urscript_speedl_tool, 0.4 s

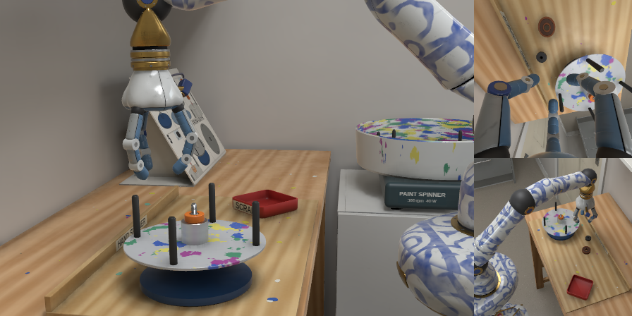R -130 192 886, 1 100 -2, 53 -2 -85, 51, tips 0 -33 147, 29 17 146, -29 17 147. Camera 351, 0 20 98, 100 2 0

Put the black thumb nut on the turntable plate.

speedl(in_tool([0.002, -0.089, 0.185, 0.00, 0.00, -0.11]), a=5)
rq_move(164)
set_thumb([0.000, 0.000, 0.000])
set_index([0.000, 0.000, 0.000])
set_middle([0.000, 0.000, 0.000])
